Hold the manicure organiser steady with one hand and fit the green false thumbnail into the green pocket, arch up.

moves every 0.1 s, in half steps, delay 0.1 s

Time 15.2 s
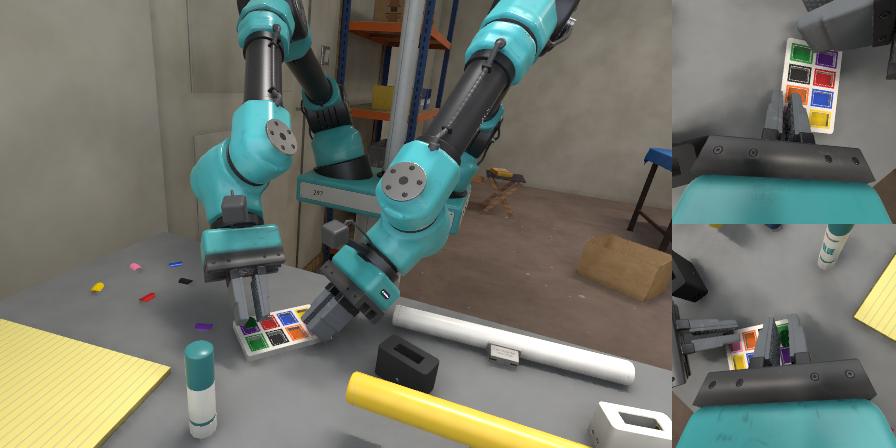C521 R482570347530571437410500457014 L498577354435568466454500589008

R507514497503496501500
R504508498502498499500
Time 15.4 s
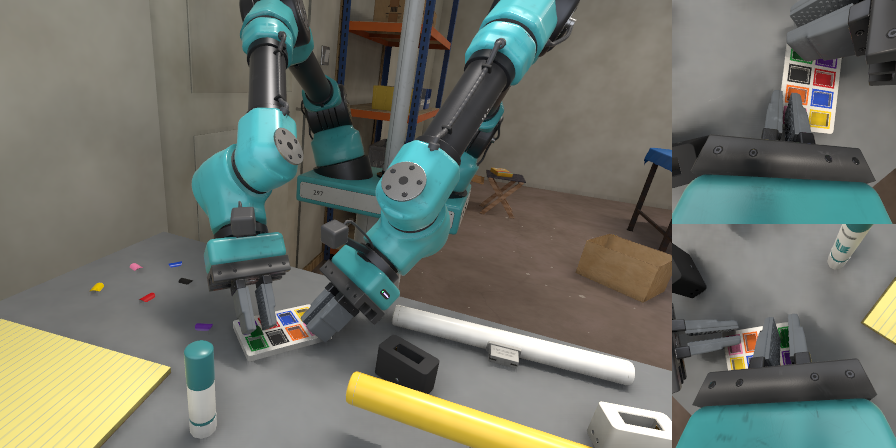C521 R483572347531573439411500455014 L498577355435568466454500589008

hold
hold
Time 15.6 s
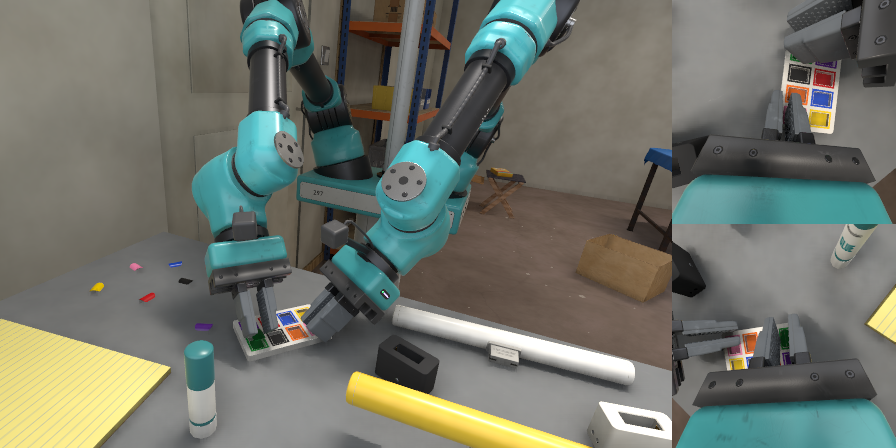C521 R484573347532573440411500454014 L498577354435568466454500589008

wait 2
R498502501
R496506502500498500500
R496508502
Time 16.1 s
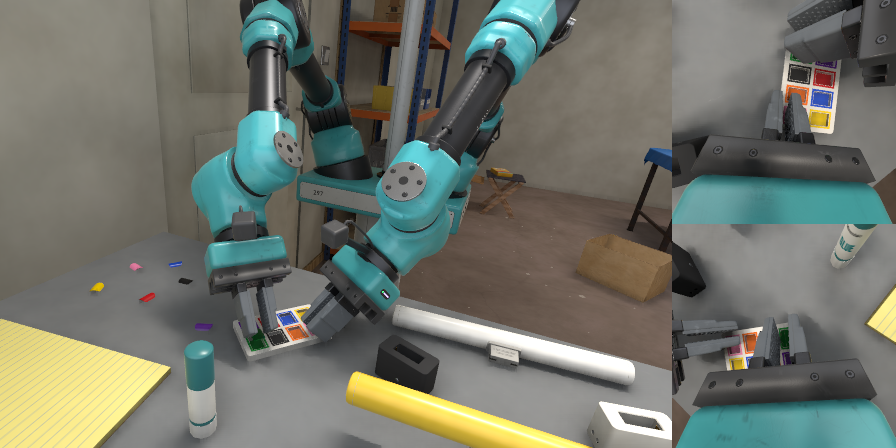C521 R484573347532573439411500454014 L498577354435568466454500589008

R498508501
R500508500
